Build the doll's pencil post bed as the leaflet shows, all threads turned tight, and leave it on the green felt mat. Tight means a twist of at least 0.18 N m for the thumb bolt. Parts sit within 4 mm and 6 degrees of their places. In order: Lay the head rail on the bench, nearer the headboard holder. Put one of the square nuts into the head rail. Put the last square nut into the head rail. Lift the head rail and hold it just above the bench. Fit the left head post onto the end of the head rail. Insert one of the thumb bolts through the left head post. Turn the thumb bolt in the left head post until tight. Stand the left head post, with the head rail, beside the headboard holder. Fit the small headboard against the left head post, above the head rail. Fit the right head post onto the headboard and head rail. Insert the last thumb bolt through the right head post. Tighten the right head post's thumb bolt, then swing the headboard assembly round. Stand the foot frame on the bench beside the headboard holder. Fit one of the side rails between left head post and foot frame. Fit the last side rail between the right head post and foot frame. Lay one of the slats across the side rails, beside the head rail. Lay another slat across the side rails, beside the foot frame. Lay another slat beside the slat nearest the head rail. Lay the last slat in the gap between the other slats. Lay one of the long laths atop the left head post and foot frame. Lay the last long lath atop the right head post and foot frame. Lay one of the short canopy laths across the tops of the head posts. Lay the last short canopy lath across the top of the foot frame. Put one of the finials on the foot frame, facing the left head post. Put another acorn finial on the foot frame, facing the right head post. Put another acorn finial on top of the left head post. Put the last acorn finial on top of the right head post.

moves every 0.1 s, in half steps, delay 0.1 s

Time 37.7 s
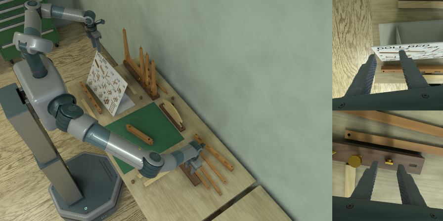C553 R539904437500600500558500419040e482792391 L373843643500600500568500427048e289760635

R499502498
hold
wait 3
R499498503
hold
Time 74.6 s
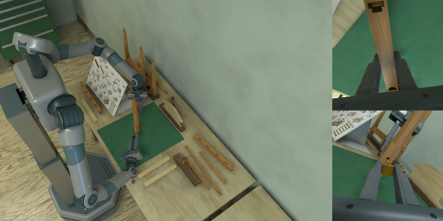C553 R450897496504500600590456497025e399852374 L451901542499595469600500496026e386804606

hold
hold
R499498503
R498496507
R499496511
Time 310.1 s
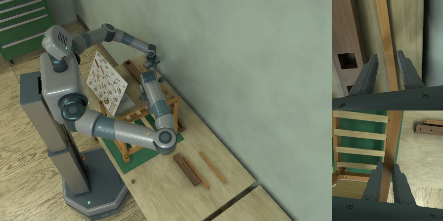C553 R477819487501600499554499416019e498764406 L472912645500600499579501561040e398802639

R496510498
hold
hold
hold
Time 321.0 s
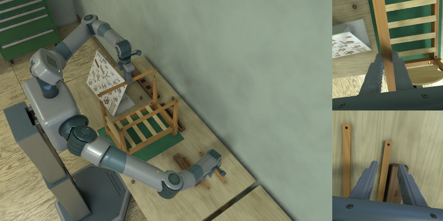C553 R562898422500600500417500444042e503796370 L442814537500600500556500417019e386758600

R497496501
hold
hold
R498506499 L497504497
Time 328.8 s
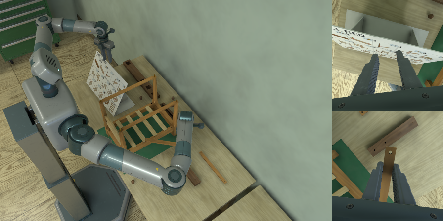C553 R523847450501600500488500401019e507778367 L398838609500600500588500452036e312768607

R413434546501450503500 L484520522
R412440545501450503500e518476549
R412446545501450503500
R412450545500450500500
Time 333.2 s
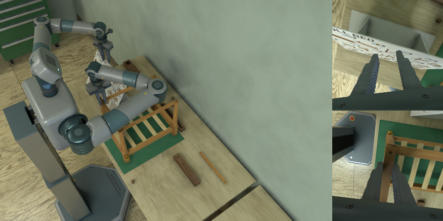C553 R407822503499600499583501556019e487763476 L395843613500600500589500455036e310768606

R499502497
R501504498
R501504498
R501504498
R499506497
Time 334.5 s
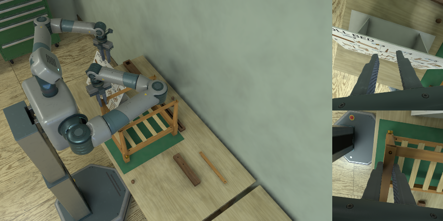C553 R407826503500600499582501557019e487765476 L395843613500600500589500455036e310768606

R498510495
R498510495
R500510496
R499506497500500500500
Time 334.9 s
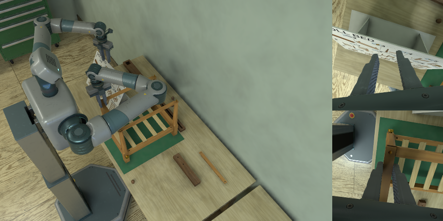C553 R407828503501600497583501556020e486766477 L395843613500600499589500455036e310768606

R498504499
hold
R496500500
R496500498502500501500
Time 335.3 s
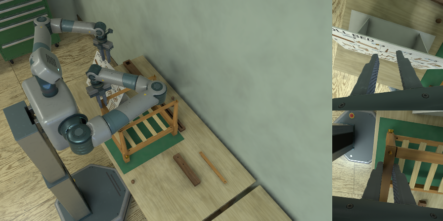C553 R407829503501600497583501556019e486767477 L395843613500600500589500455036e310768606

hold
R499502497503500503500
R499502497503500503500
R501502498
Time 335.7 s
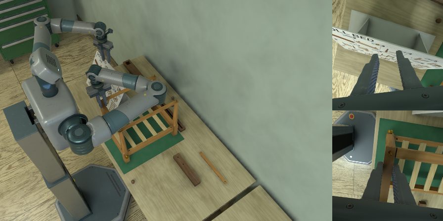C553 R407829503500600498583501556019e486768477 L395843613500600500589500455036e310768606

R502502496502500501500
hold
R502502496
hold
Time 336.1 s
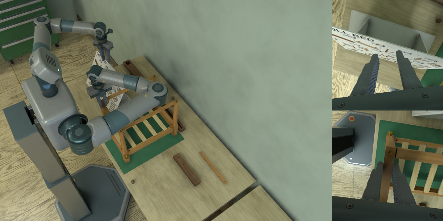C553 R407829503499600500582501557019e487768476 L395843613500600500589500455036e310768606

hold
R502494496
R500486496
R500472496
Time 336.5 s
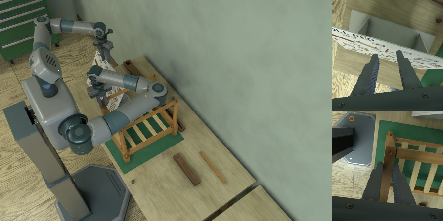C553 R408829503499600499582501557019e488768475 L395843613500600499589500455036e310768606

R499462497
R499462497
R500472496
R500484496
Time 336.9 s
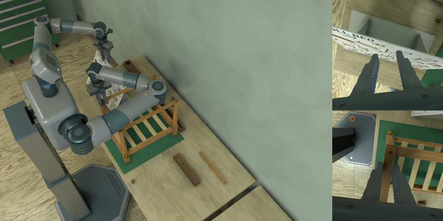C553 R407824503499600499582501557019e487765476 L395843613500600499589500455036e310768606

hold
hold
hold
R499500497502500501500
R499502497
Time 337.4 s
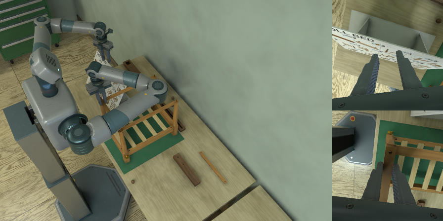C553 R408822503499600499582501557019e488763476 L395843613500600499589500455036e310768606

R499504497504500502500
R500506496
R500506496
R499506497
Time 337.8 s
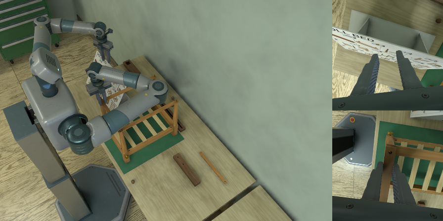C553 R407823503498600501582501557019e488764475 L395843613500600499589500455036e310768606

R499506497
R499508497
R498508495498500499500
R499508493
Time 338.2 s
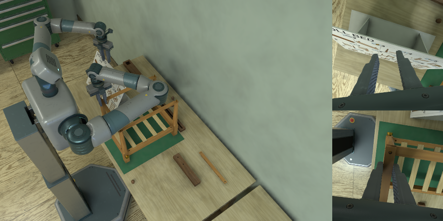C553 R407824503498600501582501557019e488765475 L395843613500600499589500455036e310768606

R499510493
R499510491498500499500
R499510493
R499510493498500499500
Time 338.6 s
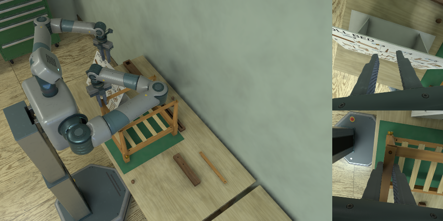C553 R407826503499600500583501556019e488766475 L395843613500600499589500455036e310768606

R500510494
R500510494
R500508496
R496504498
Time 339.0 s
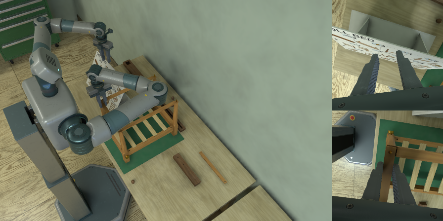C553 R407828503499600499582502557019e487767476 L395843613500600499589500455036e310768606

R496502500
R495500502
hold
R496500500502500501500
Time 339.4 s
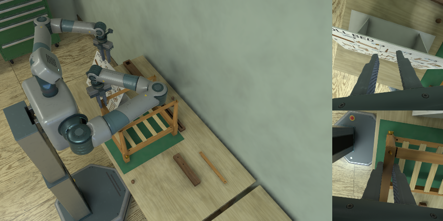C553 R407829503499600499582502557019e487768476 L395843613500600500589500455036e310768606

R496502498504500502500
R496502498505500504500
R501502498
R503502497
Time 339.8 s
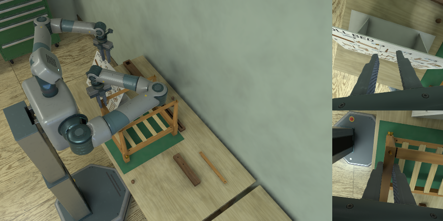C553 R407829503498600500582501557019e487768476 L395843613500600500589500455036e310768606

hold
hold
hold
hold
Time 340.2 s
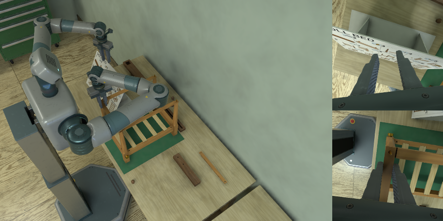C553 R407829503497600501582502557019e489769474 L395843613500600499589500455036e310768606

R502494496
R502486496
R499472497
R499462497
R497464497
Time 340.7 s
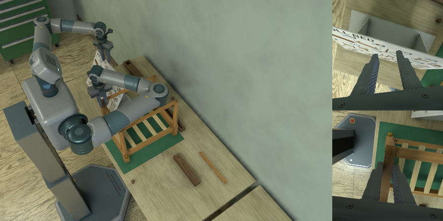C553 R408827503497600501582502557019e489768474 L395843613500600499589500455036e310768606

R499472497
R500482496
hold
hold
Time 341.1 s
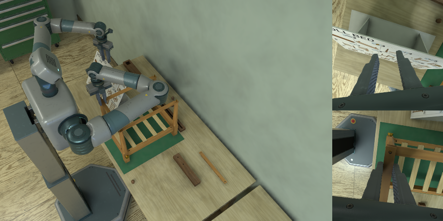C553 R407823503497600501582502557019e488764475 L395843613500600500589500455036e310768606

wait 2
R499500497
R499504497502500501500
R499506497504500502500
R500506496506500502500
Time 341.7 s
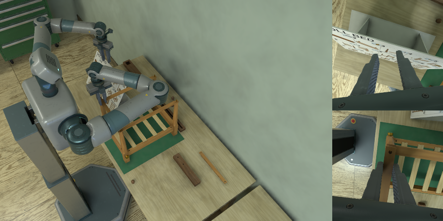C553 R407822503497600501582502557019e489764475 L395843613500600499589500455036e310768606

R500506496
R500506496
R499506497
R499506497
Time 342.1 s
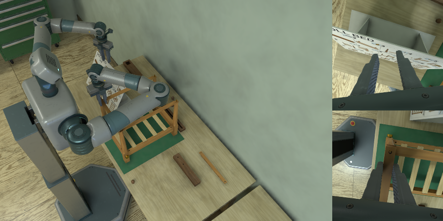C553 R408824503496600503582501557019e489766473 L395843613500600500589500455036e310768606

R497506497502500501500
R497506497
R495504496
R494504498502500501500
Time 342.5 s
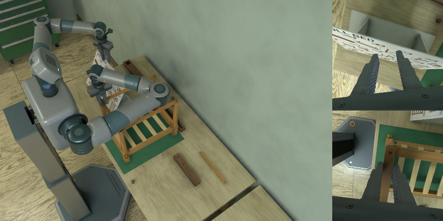C553 R407825503496600504582501557019e490767473 L395843613500600499589500455036e310768606

R496506498
R496508498504500502500
R496508498
R497508497
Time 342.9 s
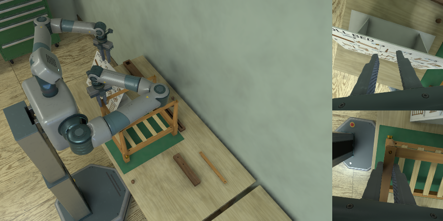C553 R407826503495600505582501557019e489768473 L395843613500600500589500455036e310768606

hold
R500502496
R500500494
R503500493
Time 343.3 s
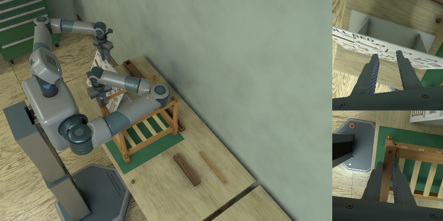C553 R407827503495600506582501557019e490769473 L395843613500600499589500455036e310768606

R503504493498500499500
R500506494
R500508494496500498500
R500508496496500498500
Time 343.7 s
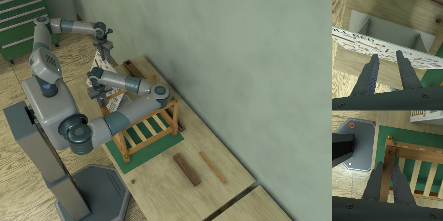C553 R407828503495600505582501557019e490769473 L395843613500600499589500455036e310768606

R502506496
R501504498
hold
hold
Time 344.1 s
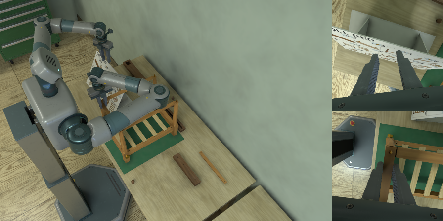C553 R407829503496600503582502557019e490770473 L395843613500600499589500455036e310768606

hold
R499500497500500500517
hold
hold
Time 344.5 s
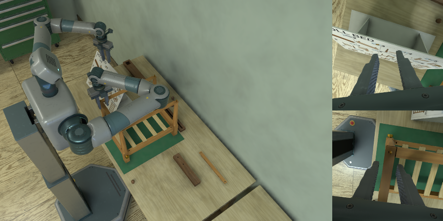C553 R407829503496600503582502557036e489770473 L395843613500600500589500455036e310768606

R499498497
R499490497
R502476496
R514460493500500500506
R537444489500498500500
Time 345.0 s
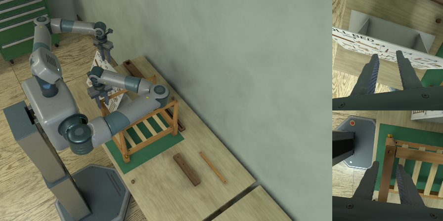C553 R407827503496600503582502557036e489769473 L395843613500600499589500455036e310768606

R572446483501496498500
R607462478501494498500
R631482473501494498500
R643494469498492499500
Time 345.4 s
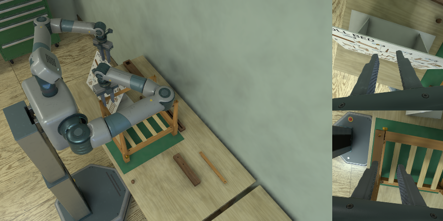C553 R419820501496600503581501559043e496764465 L395843613500600499589500455036e310768606

R646498468498492499500
R647498471499492497500
R645500470499492497500
R647500471499492497500e536498374
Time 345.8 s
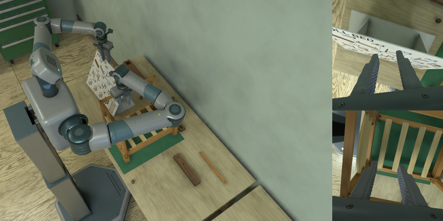C553 R443820497496600502578501562042e508765443 L395843613500600500589500455036e310768606

R647500471499492497500e530500378 Le504502502
R649498471499492497500
R648500469499492497500
R647498471501490498500
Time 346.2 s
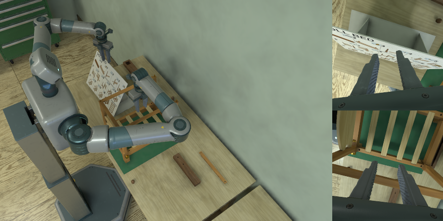C553 R467820492497600501575502566042e513766422 L395843613500600499589500455036e310768606

R645508470501490498500
R642526471502492496500
R635546472500492496500
R628566474500494496500
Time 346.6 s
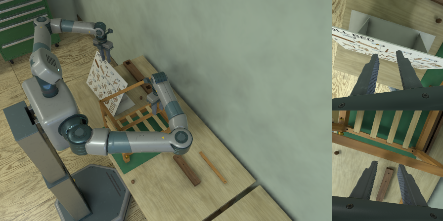C553 R491822488497600501572501569042e514767407 L395843613500600500589500455036e310768606

R620582477499494497500
R612594476499494497500
R604604479499494497500
R598610478502494496500
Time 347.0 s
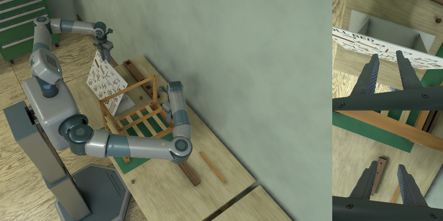C553 R511835485497600500569501572042e514773400 L395843613500600500589500455036e310768606

R592616482502494496500
R588620483502494496500e493546501
R582622485
R578626485501496498500
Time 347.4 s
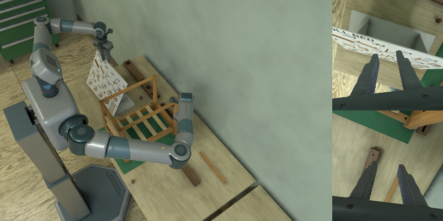C553 R526854482498600500567501574042e513781397 L395843613500600500589500455036e310768606

R575628486501496498500
R573630487501494498500
R570630488
R568632487500496496500
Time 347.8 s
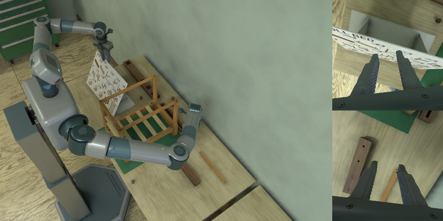C553 R539875479498600500565501576042e511789400 L395843613500600500589500455036e310768606

R566630489500496496500
R561628489
R556620491501496498500
R548610494
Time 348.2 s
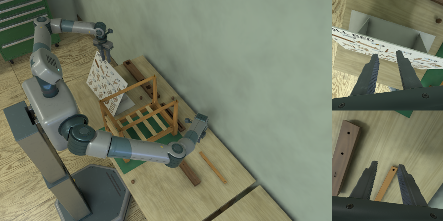C553 R550896477499600499564501577042e508799408 L395843613500600500589500455036e310768606

R538590497502498496500
R528568496502498496500
R516542498
R507522499
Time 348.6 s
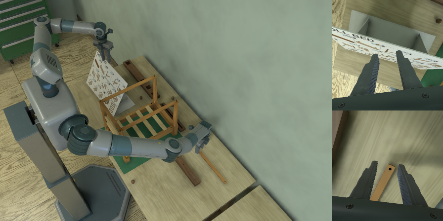C553 R557910476499600500562501578042e504807418 L395843613500600500589500455036e310768606

hold
hold
hold
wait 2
R496498498
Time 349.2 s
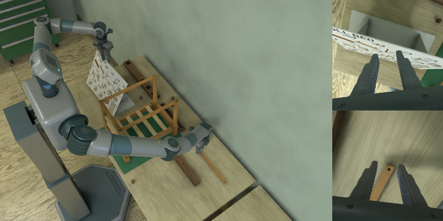C553 R557912476500600500562500578042e503809421 L395843613500600500589500455036e310768606

R496498500
hold
hold
hold
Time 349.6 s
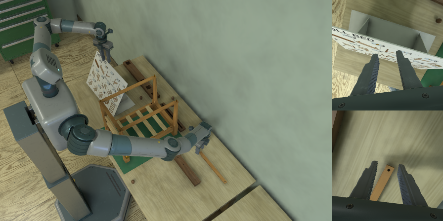C553 R557913477500600500562500578042e503809421 L395843613500600500589500455036e310768606

hold
B503502496
B511508485
B524515469
B535522455
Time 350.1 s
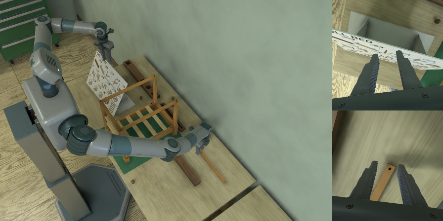C553 R558912475500600500563500577042e503809421 L398842614500600500588500453036e313768609

B544526445
B547529440
B547528440
B541525446
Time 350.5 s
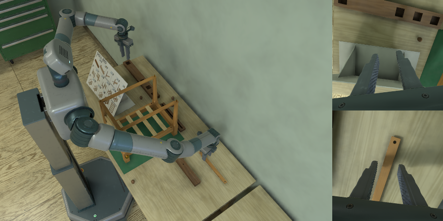C553 R570913463500600500574500567042e506809418 L433844625500600499580500441036e348768632

L492490490502500498500 B533520457
B521514471
B509506487
hold
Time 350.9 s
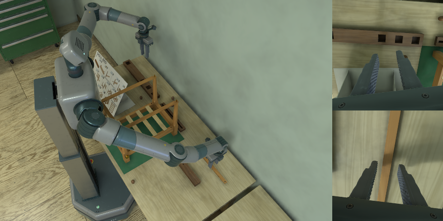C553 R578913451500600500583500556042e509809412 L463843629500600500572500431036e379768647

hold
hold
hold
hold
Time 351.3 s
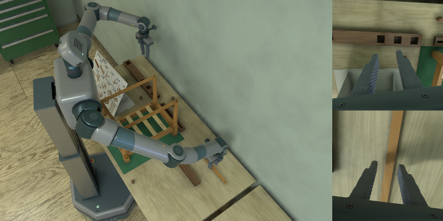C553 R577912449500600500583500556042e509809412 L462842628501600500572500430036e379768647

hold
hold
hold
hold
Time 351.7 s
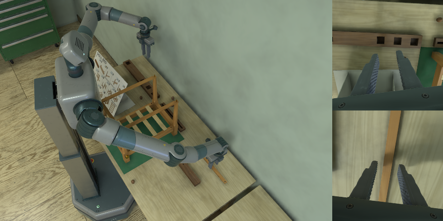C553 R578913450500600500583500556042e509809413 L464843629500600500572500430036e380768648

hold
hold
hold
R498506498
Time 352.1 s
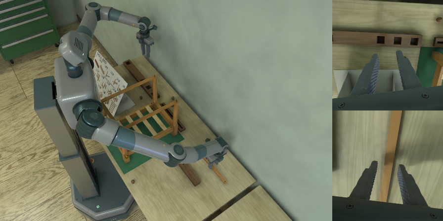C553 R577913450500600500583500556042e509809413 L463843629500600500572500430036e380768648

R498514498
R498528498
R500536498
R500536500
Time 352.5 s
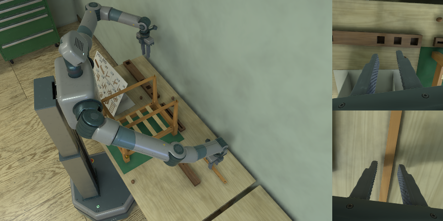C553 R578915450500600500583500556042e509810415 L463843629500600500572500430036e380768648

R498526500
R498514498
hold
hold
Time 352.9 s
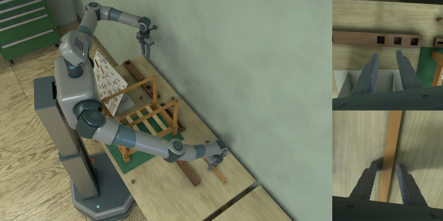C553 R578920450499600500583500556042e508813421 L463843629500600500572500430036e380768648

R496498498500500498460
R496498500500500498460
R496496498500500500460
hold
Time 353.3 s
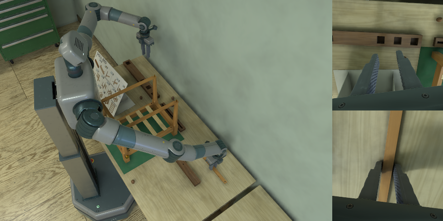C553 R578920450500600500583500556019e508813421 L463843629500600500572500430036e380768648

hold
hold
hold
hold
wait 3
